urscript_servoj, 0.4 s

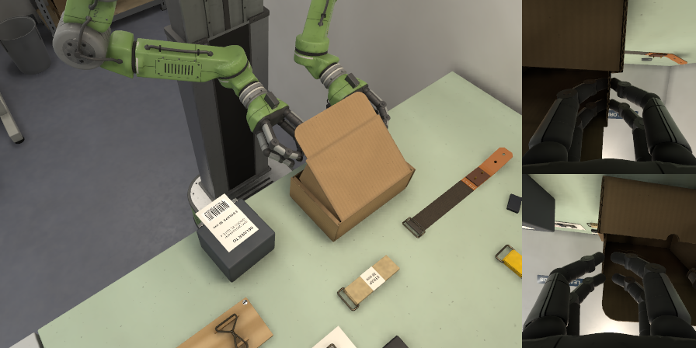R joints -59 -39 -4 122 86 66 156, 367 -115 130, 95 1 -32, -5 99 -13, 8, tips 19 -13 145, 18 11 144, -18 12 145, -18 -13 145. L joints -51 -29 -5 114 89 58 165, 411 85 112, 95 0 -30, -1 100 -3, 0, tips 18 6 146, 18 -7 145, -18 -8 146, -18 5 146. Torso joints 848. Base. Camera 741 -480 785, -47 34 -81, 60 80 -1
servoj([-1.0246, -0.6883, -0.0738, 2.1276, 1.5078, 1.1566, 2.7248]) # right
rq_move(239) # right
set_thumb([0.019, -0.013, 0.145]) # right
set_index([0.018, 0.011, 0.144]) # right
set_middle([-0.018, 0.012, 0.145]) # right
set_ring([-0.018, -0.013, 0.145]) # right
servoj([-0.8883, -0.5148, -0.0879, 1.9940, 1.5531, 1.0177, 2.8744]) # left
rq_move(255) # left
set_thumb([0.018, 0.006, 0.146]) # left
set_index([0.018, -0.007, 0.145]) # left
set_middle([-0.018, -0.008, 0.146]) # left
set_ring([-0.018, 0.005, 0.146]) # left
set_torso([0.848])
set_base([0.000, 0.000, 0.0000])

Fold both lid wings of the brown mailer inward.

servoj([-1.2989, -0.7283, -0.0510, 2.1595, 1.4323, 1.4446, 2.3841]) # right
rq_move(221) # right
set_thumb([0.019, -0.016, 0.146]) # right
set_index([0.018, 0.016, 0.147]) # right
set_middle([-0.018, 0.017, 0.146]) # right
set_ring([-0.018, -0.016, 0.146]) # right
servoj([-0.8883, -0.5145, -0.0880, 1.9935, 1.5539, 1.0172, 2.8756]) # left
set_thumb([0.018, -0.010, 0.137]) # left
set_index([0.018, 0.012, 0.136]) # left
set_middle([-0.018, 0.015, 0.133]) # left
set_ring([-0.018, -0.016, 0.134]) # left
set_base([0.000, 0.000, 0.0001])
